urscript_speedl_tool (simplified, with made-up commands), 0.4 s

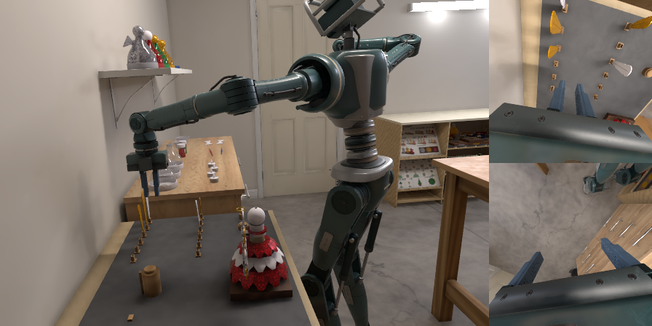R 453 120 1691, 0 100 0, -64 0 -77, 110. L -295 335 954, 0 100 -3, 100 0 8, 20. Base. Camera 1306, -1 26 96, 100 5 0

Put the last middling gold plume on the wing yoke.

right: speedl(in_tool([0.000, 0.000, 0.000, 0.00, 0.00, 0.00]), a=5)
right: rq_move(0)
left: speedl(in_tool([0.089, -0.106, 0.070, -0.01, 0.07, -0.01]), a=5)
left: rq_move(209)
set_base([0.000, 0.000, 0.000])
